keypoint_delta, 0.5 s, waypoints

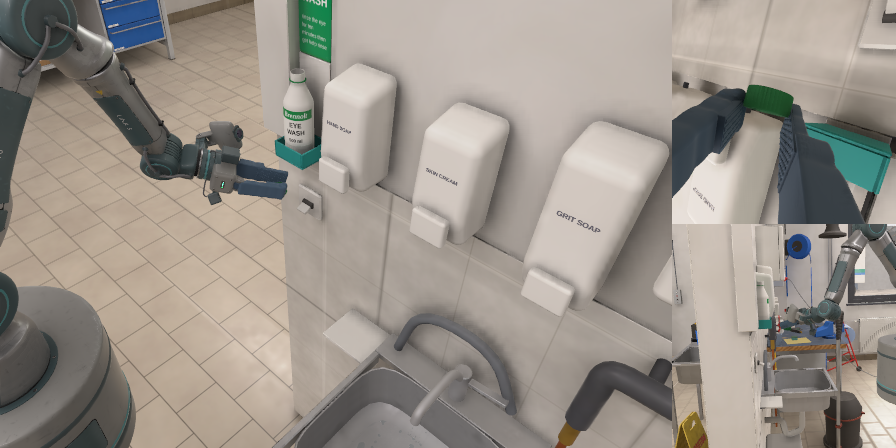R -106 640 909, 94 31 14, -14 -1 99, 33. Camera 1950, 1 64 77, 100 -2 0

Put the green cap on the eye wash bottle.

R490308515485487604481488537
